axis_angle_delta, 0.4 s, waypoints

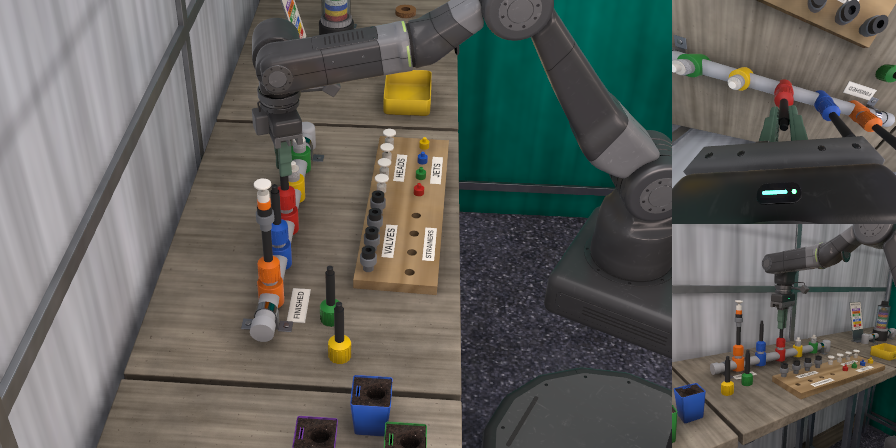R 599 314 148, 0 0 -100, -75 66 0, 14. Base. Camera -189 1369 1063, 43 -66 -62, -84 -53 -1

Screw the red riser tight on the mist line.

position: 0.0 0.0 0.1; rotation: -0.17 0.37 0.91 0.2; gripper: 2.9
base: 0.0 0.0 0.0
